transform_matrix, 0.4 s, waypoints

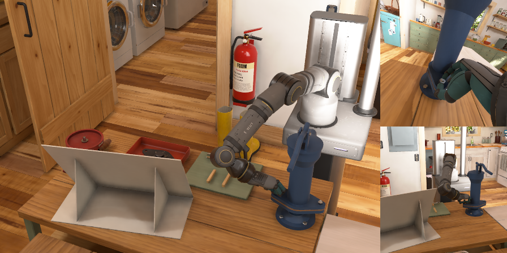R 504 -32 77, -44 31 -85, 29 94 19, 5, tips 15 26 90, 15 51 92, 5 36 62. Base. Camera 1646 207 1035, -77 -36 -53, -41 91 -2
matrix: -0.851 0.291 -0.437 0.504 0.163 0.938 0.307 -0.032 0.499 0.190 -0.846 0.077; gripper: 0.005; thumb: 0.015 0.026 0.090; index: 0.015 0.051 0.092; middle: 0.005 0.036 0.062
base: 0.000 0.000 0.000

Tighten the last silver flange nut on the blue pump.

matrix: -0.704 0.667 -0.244 0.505 0.578 0.738 0.348 -0.033 0.412 0.104 -0.905 0.075; gripper: 0.002; thumb: 0.014 0.030 0.091; index: 0.015 0.051 0.091
